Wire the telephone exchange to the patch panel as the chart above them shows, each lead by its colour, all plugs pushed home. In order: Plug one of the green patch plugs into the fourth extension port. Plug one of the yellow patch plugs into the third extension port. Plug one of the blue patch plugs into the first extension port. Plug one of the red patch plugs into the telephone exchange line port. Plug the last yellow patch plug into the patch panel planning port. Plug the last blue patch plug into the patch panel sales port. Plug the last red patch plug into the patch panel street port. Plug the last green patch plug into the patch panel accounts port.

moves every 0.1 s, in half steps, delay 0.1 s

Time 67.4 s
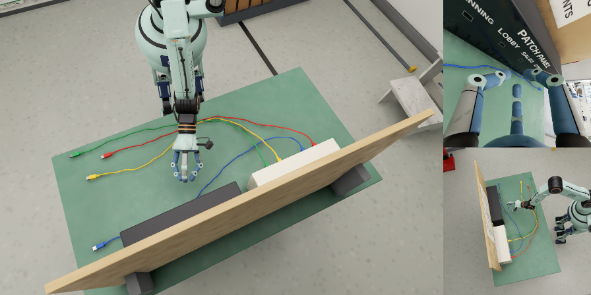C565 R477726325498546411412456480025t500479647i518510646m483510646e471620422

R414514447500510500500
R412514447500510500500
R413514448500510500500
R413512448501510502500
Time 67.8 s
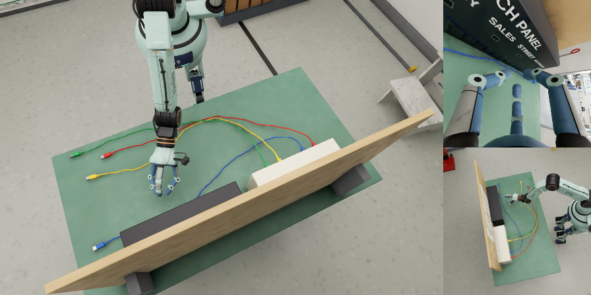C565 R456729314490546412411456487025t500479647i518510646m483510646e462627416

R415512449501510502500
R418512450500510500500
R423516452500510500500
R434520455500508500500
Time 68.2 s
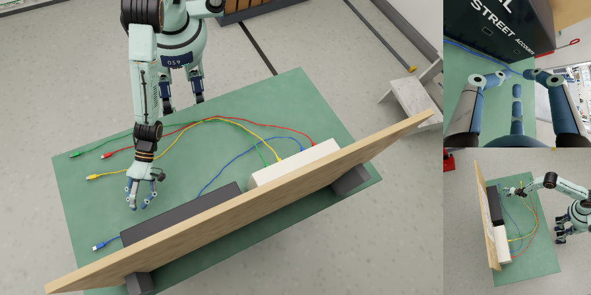C565 R437731303484547413411456493025t500479647i518510646m483510646e453635412

R450526460500506500500
R466532468
R481532476
R490528480
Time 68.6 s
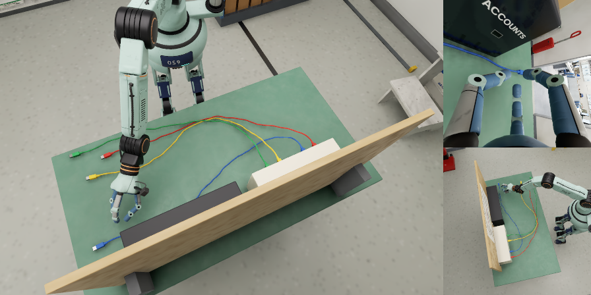C565 R425737294480547414410456497025t500479647i518510646m483510646e447645408

R496518488
hold
R500502500
hold
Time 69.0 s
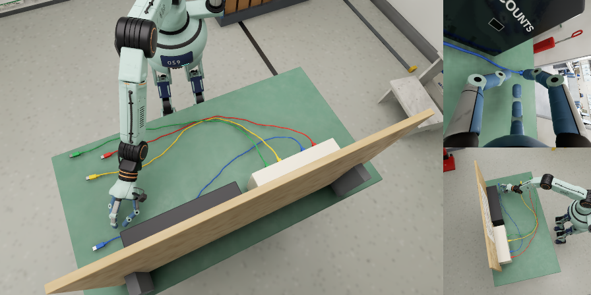C565 R423741291480547414410456497025t500479647i518510646m483510646e446651406

hold
R498504488500496500500
R498510474500492500500
R495516464500488500500
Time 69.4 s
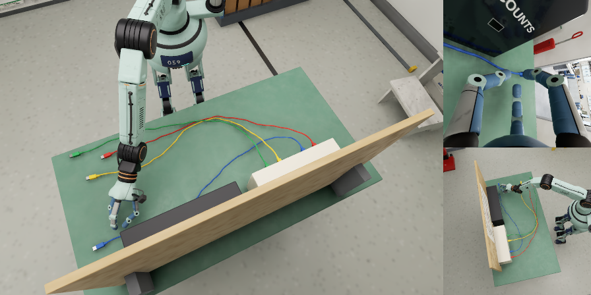C565 R423742289482547414410456495025t500479647i518510646m483510646e446652406

R496518462500486500500
R496518466500488500500
R495518473500490500500
R498518483500494500500
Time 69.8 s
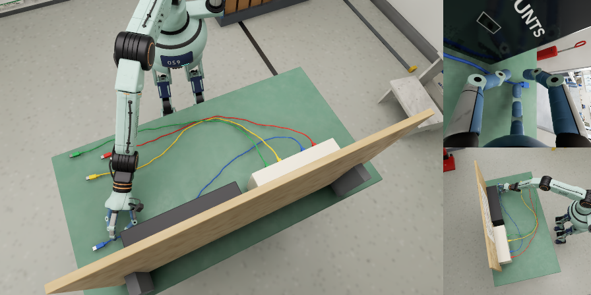C565 R422746282489547412411456487025t500479647i518510646m483510646e443662405

R500520491
R502518495
R500516500
R496510509m498500501
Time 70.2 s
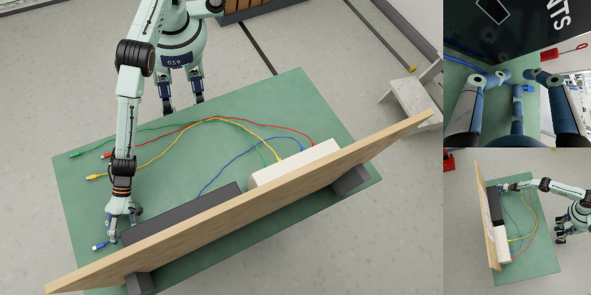C565 R422750280491547412412456486024t500479647i518510646m484511646e442669404

R492508520
R486506530m496499501
R483506536m495498501
R481506537m494498501
